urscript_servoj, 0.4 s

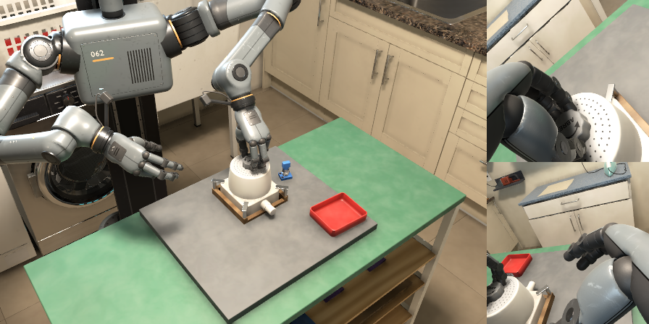R joints 39 49 -28 106 -98 50 -130, 534 23 225, -15 80 -57, 98 20 1, 88, tips 17 -5 124, 28 99 125, 6 99 125, -13 40 67. L joints 110 94 -118 138 55 -59 89, 525 241 155, 0 -1 -100, -98 -21 0, 29, tips 17 -26 123, 26 -72 124, 6 -71 124, -14 -42 57. Torso joints 635. Camera 1435 -116 945, -73 27 -63, 35 94 0
servoj([0.6894, 0.8586, -0.4833, 1.8470, -1.7175, 0.8674, -2.2674]) # right
rq_move(22) # right
set_thumb([0.017, -0.005, 0.124]) # right
set_index([0.028, 0.099, 0.125]) # right
set_middle([0.006, 0.099, 0.125]) # right
set_ring([-0.013, 0.040, 0.067]) # right
servoj([1.9256, 1.6474, -2.0576, 2.4063, 0.9665, -1.0278, 1.5570]) # left
rq_move(177) # left
set_thumb([0.017, -0.026, 0.123]) # left
set_index([0.026, -0.072, 0.124]) # left
set_middle([0.006, -0.071, 0.124]) # left
set_ring([-0.014, -0.042, 0.057]) # left
set_torso([0.635])

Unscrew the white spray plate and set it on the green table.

servoj([0.6911, 0.8534, -0.4874, 1.8375, -1.7170, 0.8663, -2.2735]) # right
set_index([0.029, 0.099, 0.125]) # right
servoj([1.9389, 1.3380, -1.9714, 2.2648, 1.2539, -1.5040, 2.2796]) # left
rq_move(218) # left
set_thumb([0.027, -0.079, 0.091]) # left
set_index([0.023, -0.043, 0.113]) # left
set_middle([0.006, -0.044, 0.111]) # left
set_ring([-0.013, -0.042, 0.056]) # left
